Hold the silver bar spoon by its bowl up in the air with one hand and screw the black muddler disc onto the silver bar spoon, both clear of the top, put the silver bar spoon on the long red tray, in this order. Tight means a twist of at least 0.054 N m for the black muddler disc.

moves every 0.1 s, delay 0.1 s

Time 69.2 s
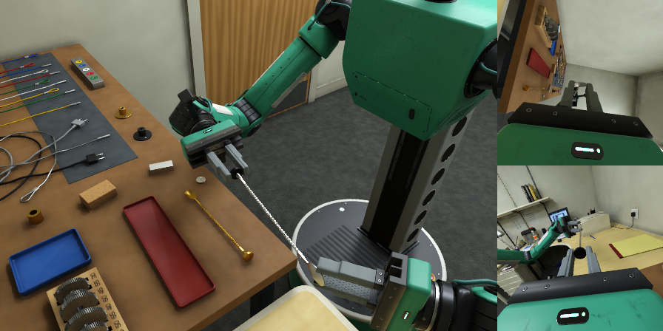C540 R493611376547500412412512453023e496659498 L522610325406499535500400499022e649652341

R500499502528500451500
R500499502527500452500e495496503
R500499502528500451500
R500499502528500452500
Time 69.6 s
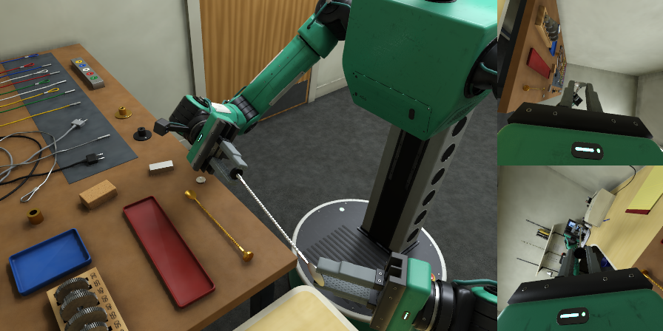C540 R493611376547500412457587477023e494657500 L522610325406499535500400499022e649652341

R500499502528500451500
R500499502527501451500e495495504
R500499502528501451500
R500499502528500451500
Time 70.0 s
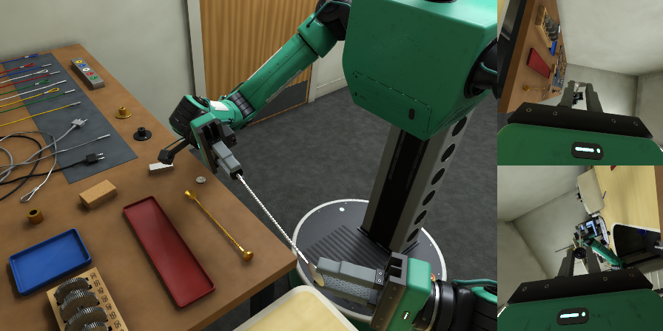C540 R493611376547500412527595515023e491655502 L522610325406500535500400499022e649652341

R500499502527500451500
R500499502527500451500
R500499502526500454513e493493504
R500499502518500468500
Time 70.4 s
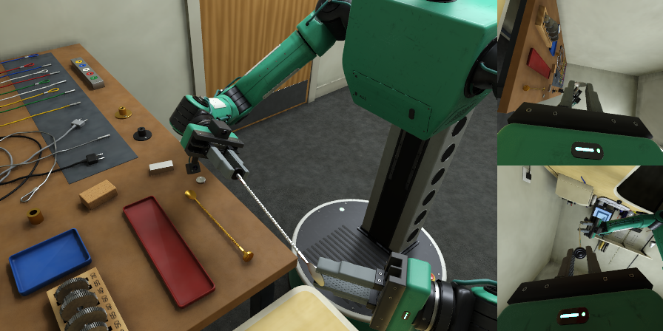C540 R493611376547500412577550541023e488651505 L522610325406500535500400499022e649652341

R500499502509500484500
R501499501502500497500
R501499501495500508500
R501499501485499526500
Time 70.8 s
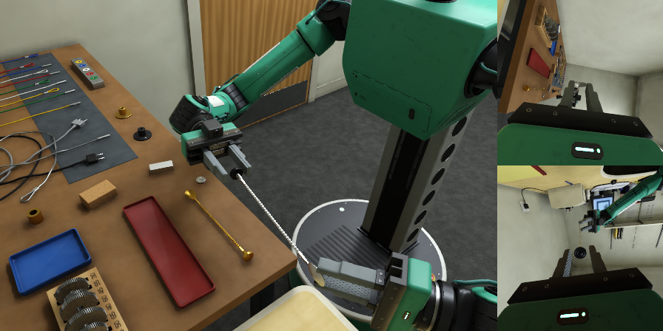C540 R493611376547500412588507547036e486650506 L522610325406499535500400499022e649652341

R501499501477499541500
R500499501474500547500
R500499501473500548500
R501499501472500549500e510509491
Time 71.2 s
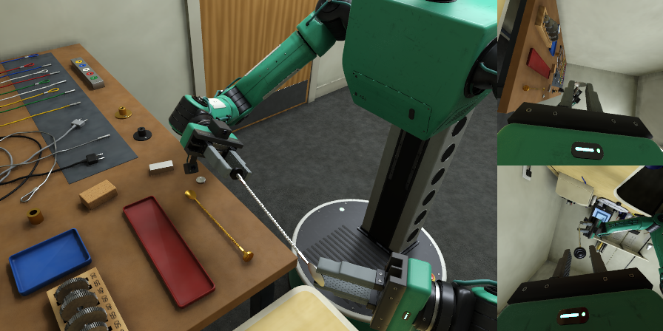C540 R493611376547500412570561538036e489653504 L522610325406499535500400499022e649652341

R501499501472500549500
R501499501472500549500
R500499502472500549500
R500499502472500549500
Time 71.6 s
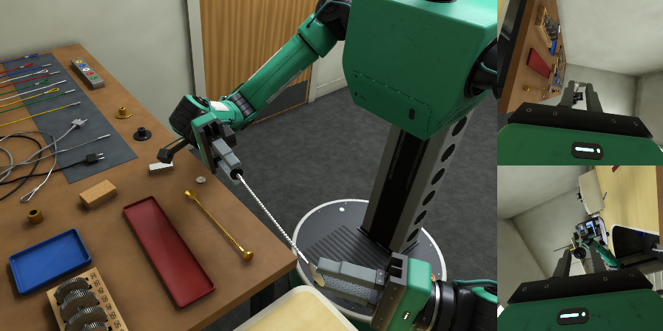C540 R493611376547500412506600504036e492656501 L522610325406499535500400499022e649652341

R500499501472500549500e508506492
R500499501473500549500
R500499501473500549500
R501498502472500549500
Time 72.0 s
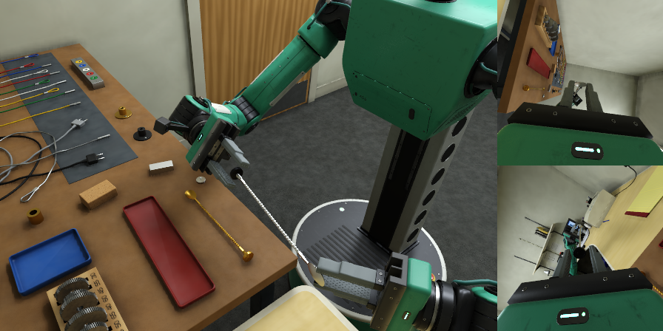C540 R493611376547501412439572468036e495658499 L522610325406499535500400499022e649652341

R501499502472500549500
R500499502472500549500e507505493
R500499501472500549500
R501499501473500548500
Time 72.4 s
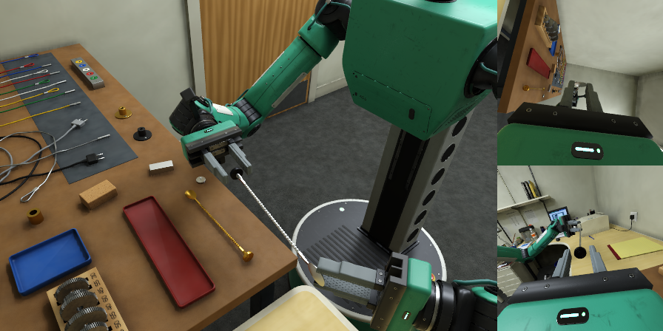C540 R493611376547500412412496453036e497660498 L522610325406499535500400499022e649652341

R500499501473500549500
R500499502473499549500
R500499502472499549500e505502494
R500498501472500549500
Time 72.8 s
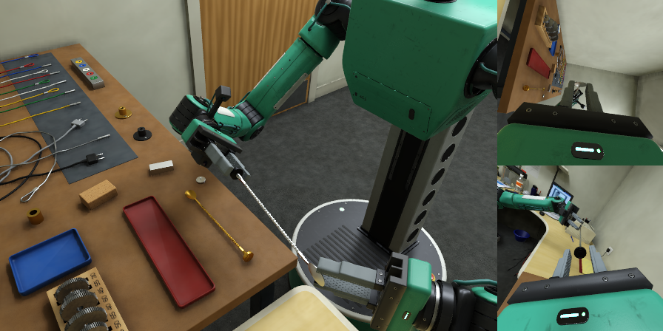C540 R493611376547501412443424469036e498661496 L522610325406499535500400499022e649652341

R501499501474500546485
R501499501482500532500
R500499502491500516500
R500499502498500503500
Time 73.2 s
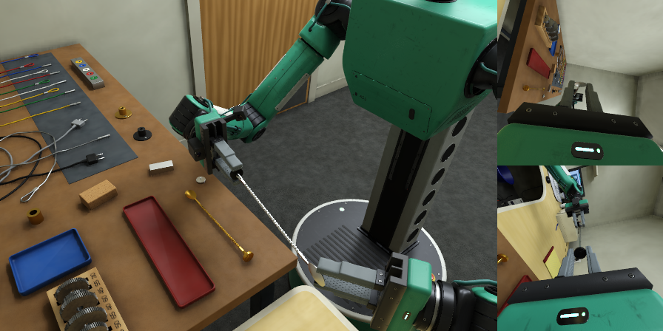C540 R493611376547500412498400499023e500661495 L522610325406499535500400499022e649652341

R500499501504500492500
R500499501514500475500e500500499
R501499501523500460500
R501499502527500452500
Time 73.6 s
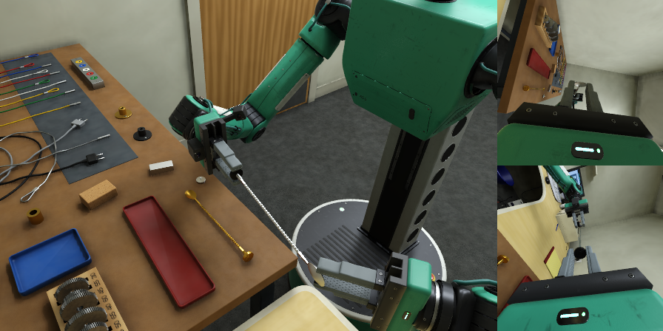C540 R493611376547500412489401494023e500661495 L522610325406499535500400499022e649652341

R500499502528500450500
R500499502528500451500e498498501
R500499501527500452500
R501499501527500451500
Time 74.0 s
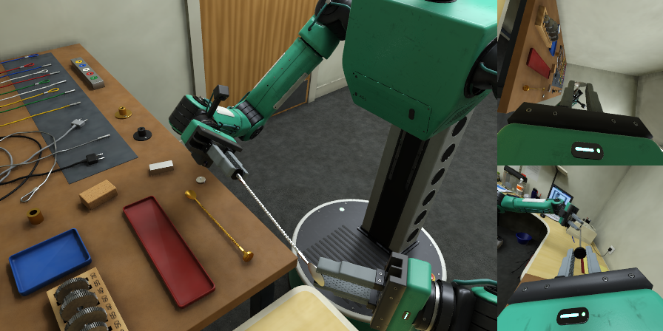C540 R493611376547500412428442461023e498660496 L522610325406499535500400499022e649652341

R500499502528500451500
R500499502528500451500
R500499502527500451500e497498502
R501500501527501452500
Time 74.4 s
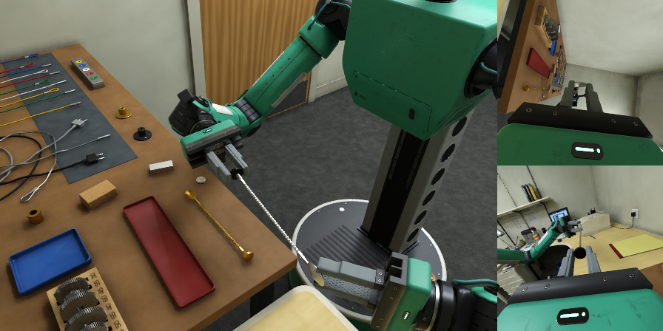C540 R493611376547500412414522454023e496659498 L522610325406499535500400499022e649652341

R500499501527500452500
R500499502527500451500
R500499502528500451500e495496503
R500499502528500451500
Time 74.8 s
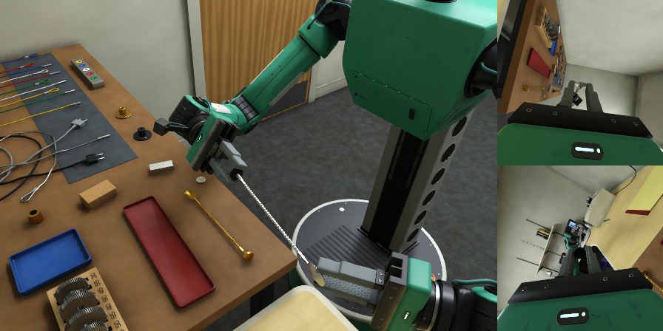C540 R493611376547500412448581472023e494657500 L522610325406500535500400499022e649652341

R500499501528500451500
R500499501527500451500
R501499502527500451500e494494504
R501499502528500452500
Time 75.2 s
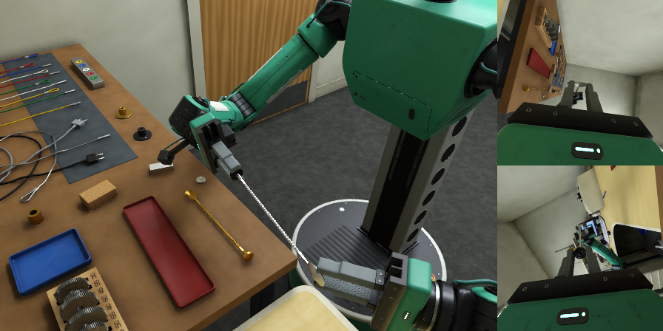C540 R493611375547500412528595515023e492655502 L522610325406499535500400499022e649652341

R500499502528500452500
R500499502527500452500e492493504
R500499502526500454513
R501499501519500468500
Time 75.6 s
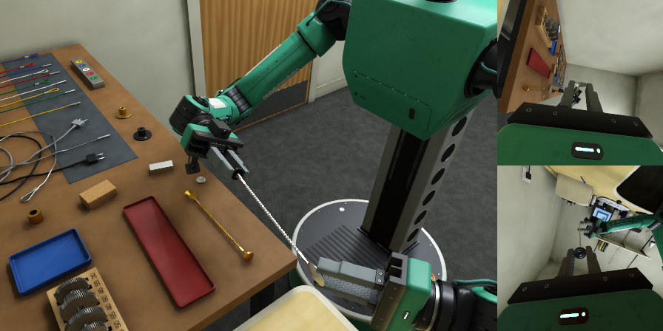C540 R493611376547500412581540543023e488652505 L522610325406499535500400499022e649652341

R500498501510500483500
hold
hold
R501499502500500500500
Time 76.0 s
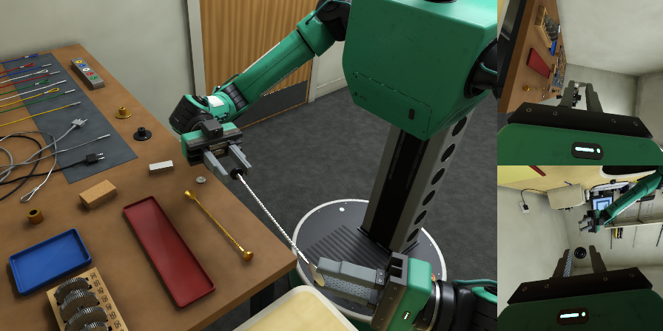C540 R493611376547501412588504547036e486650506 L522610325406499535500400499022e649652341

hold
hold
R500499501497500504500
R501499500494500510500
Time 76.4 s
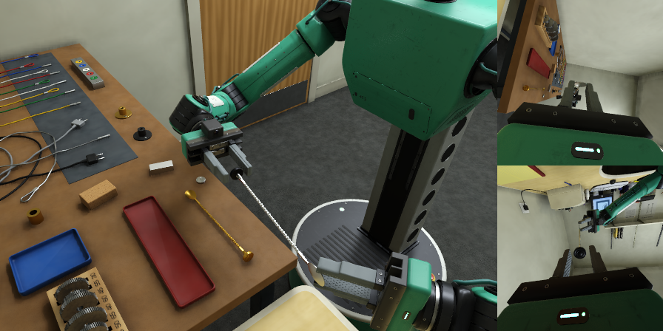C540 R493611376547501412588504547036e486650506 L522610325406499535500400499022e649652341

R501499500485500525500
R501499501477500541500e510510491
R500500501473500548500
R500499501473500549500
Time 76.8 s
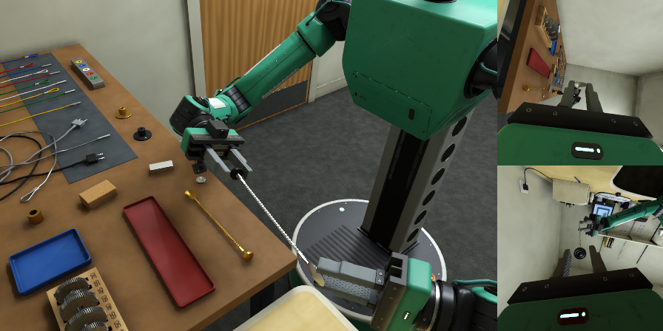C540 R493611375547500412579544542036e488652504 L522610325406499535500400499022e649652341

R500499501473500549500
R501499502472500550500
R501499502472500549500e510508492
R500499501472500549500
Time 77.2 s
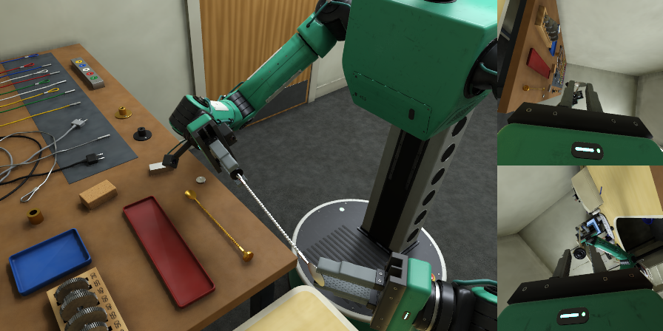C540 R493611375547501412524596514036e491655502 L522610325406499535500400499022e649652341

R501498501473500549500
R500499501473500549500
R500499502472499549500
R500499502472499549500
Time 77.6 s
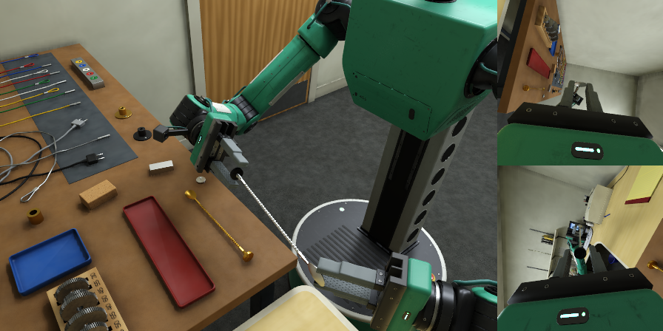C540 R494611375547501412453585476036e494657499 L522610325406499535500400499022e649652341

R501499501472500549500e508505493
R501499501472500549500
R500499501473500549500
R500499501473500548500
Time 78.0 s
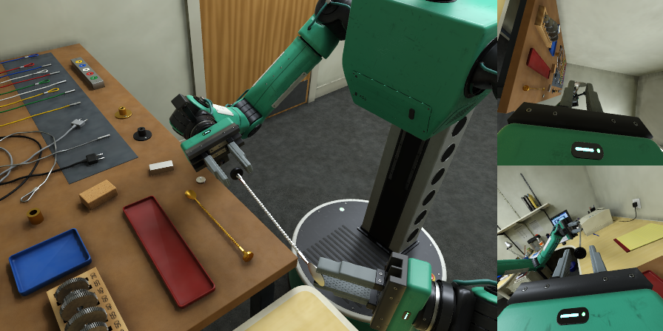C540 R494611375547500412413517454036e497659497 L522610325406499535500400499022e649652341

R500499502472500548500
R501499502472500549500e506504494
R500498502473500549500
R500499501473499549500
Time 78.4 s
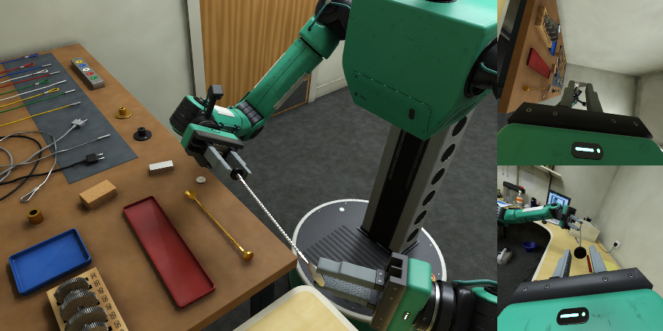C540 R493611375547500412430439463036e499661496 L522610325406499535500400499022e649652341

R500499501473499549500
R501499501474500547485
R501498502481500533500e504502496
R500499502490500517500
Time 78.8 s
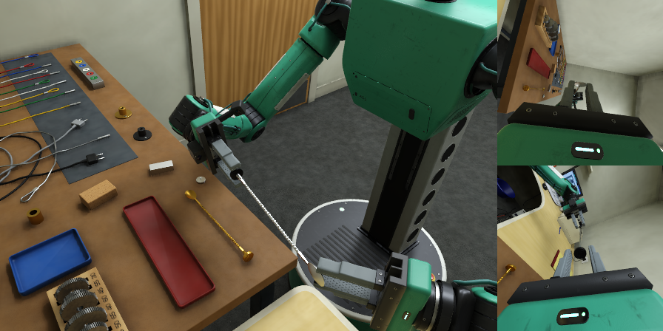C540 R493611375547501412492400495024e499661495 L522610325406499535500400499022e649652341

R500499501498500503500
R500499501504500492500
R500499502514500474500
R500499502523500459500
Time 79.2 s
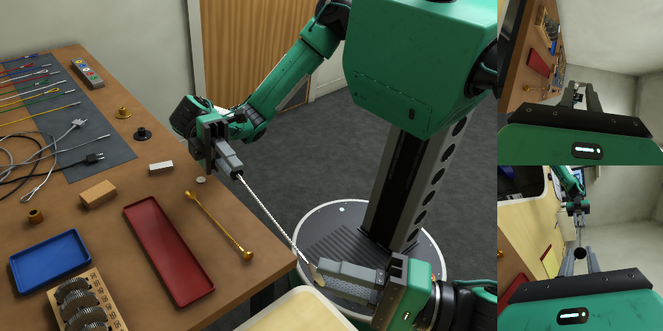C540 R493611375547500412501400500023e500661494 L522610325406499535500400499022e649652341

R500499502526500453500e498499500
R500499501527500451500
R501499501528500451500
R501499502528500451500
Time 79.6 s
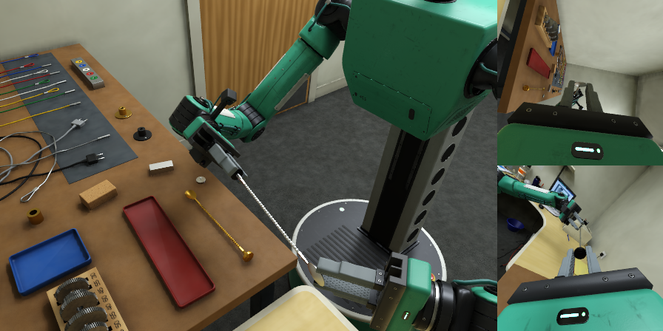C540 R493611375547500412441426468023e499661495 L522610325406499535500400499022e649652341

R500499502528500451500e498498502
R500499502527500452500
R500499501527500451500
R500499502528500451500
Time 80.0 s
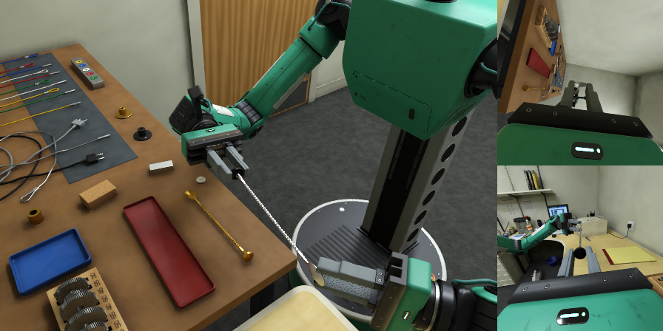C540 R493611375547500412412501453023e497660497 L522610325406499535500400499022e649652341

R500499502528500451500
R500499502527501452500e497498502
R500499502527501451500
R501499501527500451500
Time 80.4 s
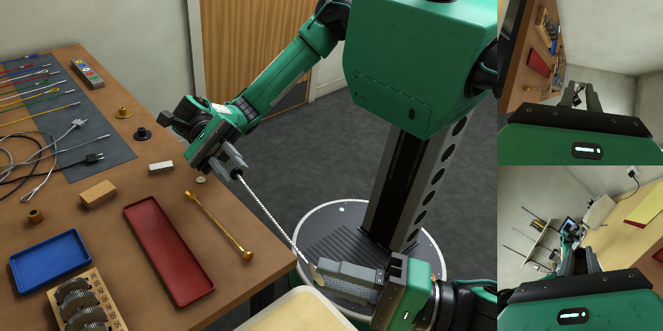C540 R493611375547500412441575469023e495658499 L522610325406499535500400499022e649652341

R500499501527500451500
R500499502528500452500
R500499502528500451500e493494504
R500499502527500452500
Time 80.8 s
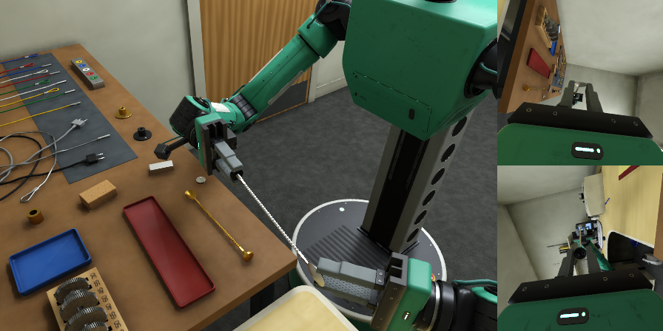C540 R493611375547500412510599506023e492656501 L522610325406499535500400499022e649652341

R500499502527500452500
R500499502528500451500e493493505
R500499502528500451500
R501499502526500454513
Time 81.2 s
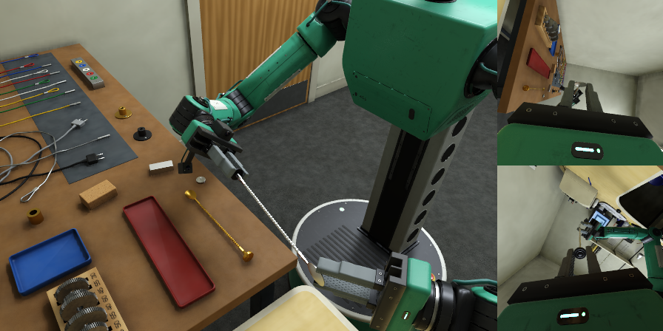C540 R493611375547500412572558538023e490653503 L522610325406499535500400499022e649652341

R500499502518500467500
R500499502509500484500
R500499501502500497500
R501499501496500508500
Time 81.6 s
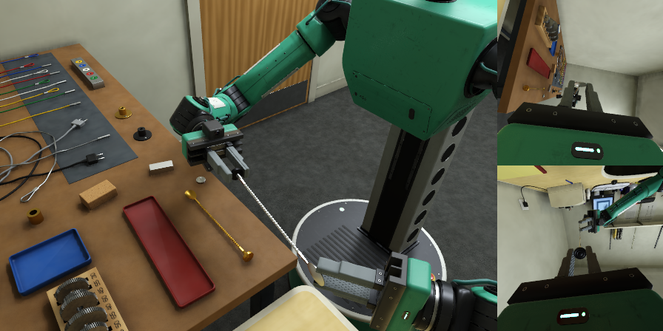C540 R493611375547500412588506547023e487651505 L522610325406499535500400499022e649652341

R501499501486500526500
R501499502477499541500e509509491
R500499501473499547500
R501499501472500549500
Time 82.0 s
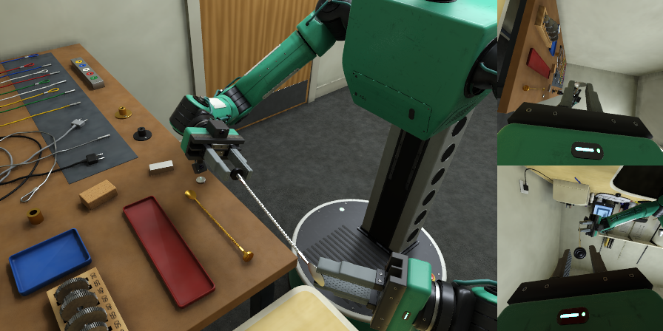C540 R494611375547501412583535544036e489653504 L522610325406499535500400499022e649652341

R501499501472500549500
R501499502473500549500
R500499501472500549500e508507493
R500499501472500549500
